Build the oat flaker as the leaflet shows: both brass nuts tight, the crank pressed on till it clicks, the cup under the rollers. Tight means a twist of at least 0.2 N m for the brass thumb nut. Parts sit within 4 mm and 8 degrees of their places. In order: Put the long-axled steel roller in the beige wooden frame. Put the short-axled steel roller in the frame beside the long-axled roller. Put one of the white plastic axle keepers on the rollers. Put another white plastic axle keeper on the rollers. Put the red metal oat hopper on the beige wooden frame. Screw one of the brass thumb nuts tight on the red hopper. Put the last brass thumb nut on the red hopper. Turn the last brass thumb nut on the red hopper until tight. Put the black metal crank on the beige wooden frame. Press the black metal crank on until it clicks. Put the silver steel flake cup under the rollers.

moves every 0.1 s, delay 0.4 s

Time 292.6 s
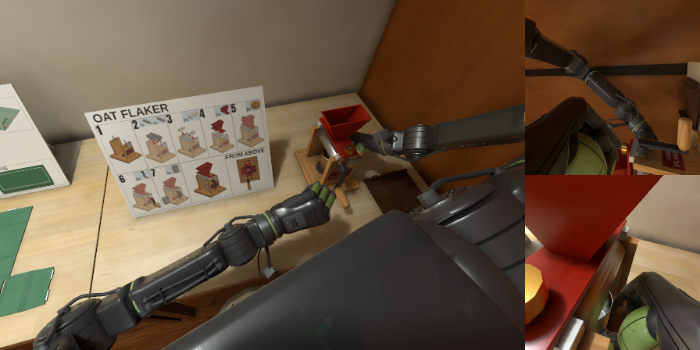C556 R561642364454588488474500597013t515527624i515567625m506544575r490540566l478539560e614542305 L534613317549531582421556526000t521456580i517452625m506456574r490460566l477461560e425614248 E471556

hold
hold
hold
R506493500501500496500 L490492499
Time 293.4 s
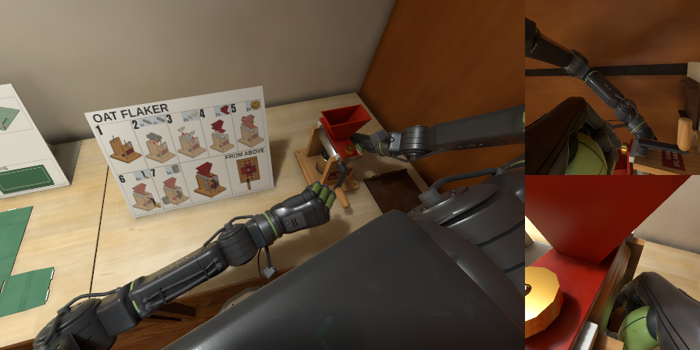C556 R559642363454588488474500597013t515527624i515567625m506544575r490540566l478539560e614541305 L534612317549531582421556526000t521456580i517452625m506456574r490460566l477461560e423613249 E471556

R515482475501500497500 L461469502
R513484469 L463470501
R512485467 L466473501
R511486467 L474479501
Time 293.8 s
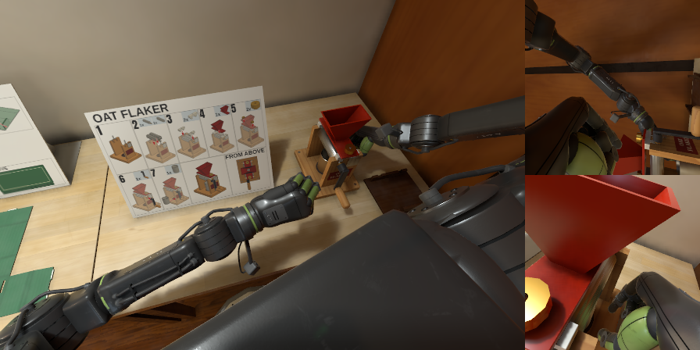C556 R568634363467594491474500597013t515527624i515567625m506544575r490540566l478539560e615531300 L520602317549531582421556526000t521456580i517452625m506456574r490460566l477461560e409604250 E471556

R511486468 L482485501
R511486468 L491492500
R510484469500500499500
R507476471500503497500 L499500499500500501500
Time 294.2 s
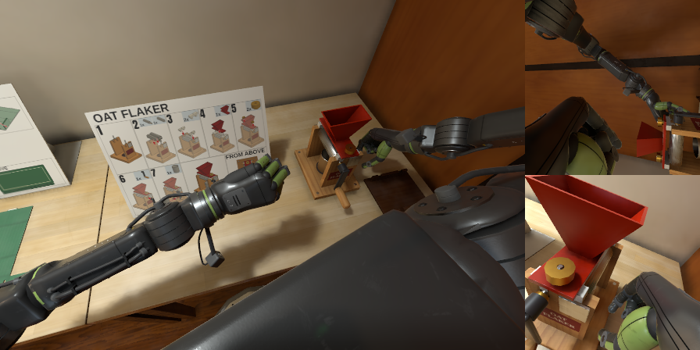C556 R574627350469595492475500597013t515527624i515567625m506544575r490540566l478539560e618523287 L505590319549531582421555526000t521456580i517452625m506456574r490460566l477461560e395591249 E471556

R503466475501506494500
R504458487501509491500 L499499498500500500500
R507456498501511490500
R506468503500508493500
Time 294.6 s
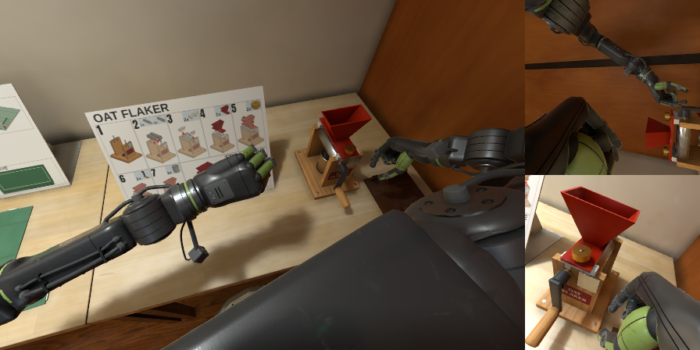C556 R579621337470595493475500597013t515527624i515567625m506544575r490540566l478539560e617514274 L502587319549531582421555526000t521456580i517452625m506456574r490460566l477461560e393588249 E471556

R504483504500504496500
R504489505500503497500
R504489504500503498500
R504488502500503498500
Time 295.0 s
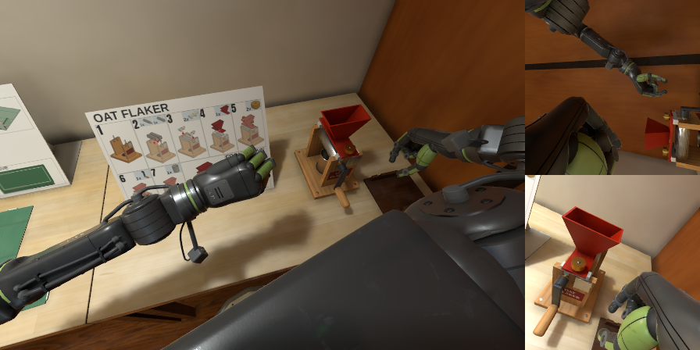C556 R582603334481598498489500599013t515527624i515567625m506544575r490540566l478539560e607498264 L502587319549531582421555526000t521456580i517452625m506456574r490460566l477461560e393588250 E471556

R503488502500503497500
R503488503501503497500e500501490
R503489503501502497500e511514478
R504481504500504496500e522529464
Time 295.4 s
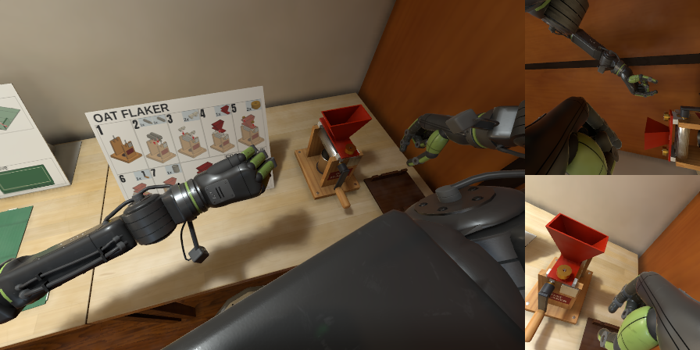C556 R584599335485599498494501600013t515527624i515567625m506544575r490540566l478539560e602493264 L502588319549531581421555526000t521456580i517452625m506456574r490460566l477461560e393588249 E471556

R504470505499506494500e522533463
R505467506499507493500e514524476
R503473505500507494500e506514490
R500482504500505496500e504507496
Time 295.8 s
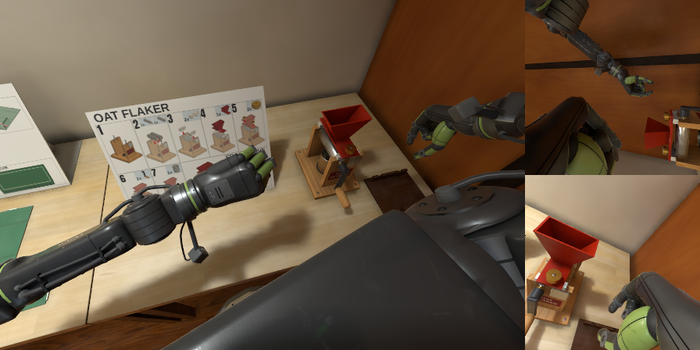C556 R586594337490600500499500600013t515527624i515567625m506544575r490540566l478539560e606497255 L502587319549531581421555526000t521456580i517452625m506456574r490460566l477461560e394588249 E471556

R499492502e502503500
R499498501500500499500e501501501
hold
hold
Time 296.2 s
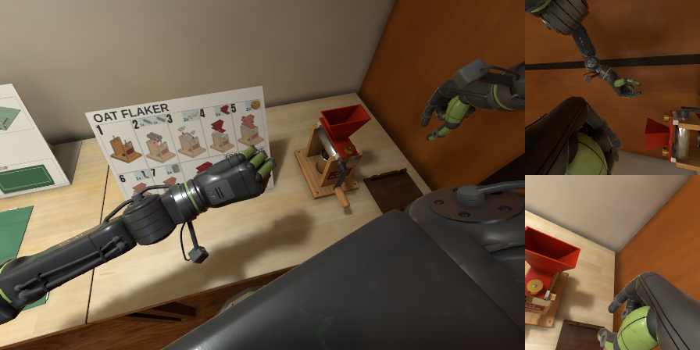C556 R588582340498600500509500600013t515527624i515567625m506544575r490540566l478539560e610505249 L502588319549531581421555526000t521456580i517452625m506456574r490460566l477461560e393588250 E471556

hold
hold
hold
R500499499
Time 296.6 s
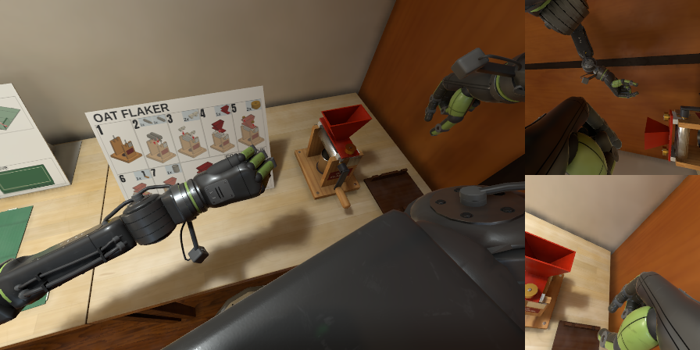C556 R588581341500600500509500600013t515527624i515567625m506544575r490540566l478539560e610505249 L502587319549531581421555526000t521456580i517452625m506456574r490460566l477461560e393588250 E471556

hold
hold
hold
hold
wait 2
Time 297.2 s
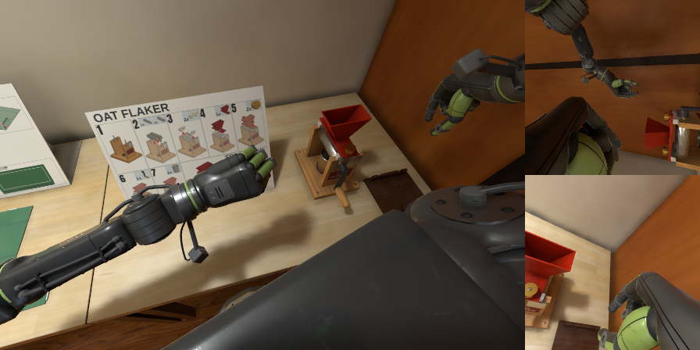C556 R588581340500600500509500600013t515527624i515567625m506544575r490540566l478539560e610505249 L502587319549531581421555526000t521456580i517452625m506456574r490460566l477461560e393588250 E471556

hold
hold
hold
hold
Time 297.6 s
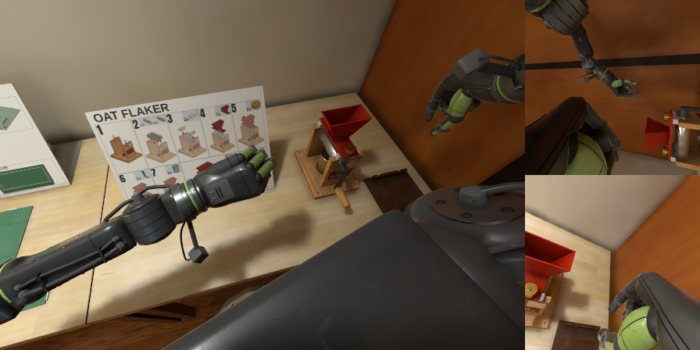C556 R588581340500600500509500600013t515527624i515567625m506544575r490540566l478539560e610505249 L502587319549531581421555526000t521456580i517452625m506456574r490460566l477461560e393588250 E471556

hold
hold
hold
hold
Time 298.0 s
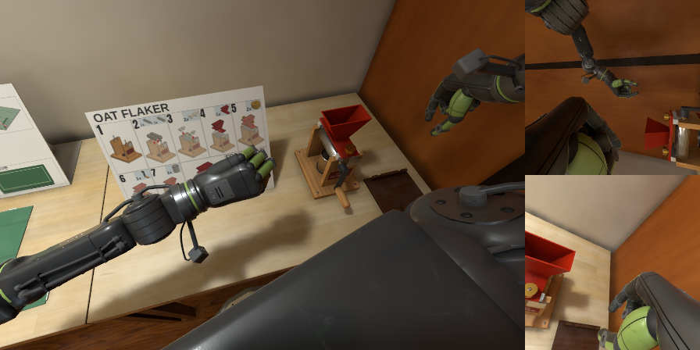C556 R588581340500600500509500600013t515527624i515567625m506544575r490540566l478539560e610505249 L502587319549531581421555526000t521456580i517452625m506456574r490460566l477461560e393588250 E471556

done
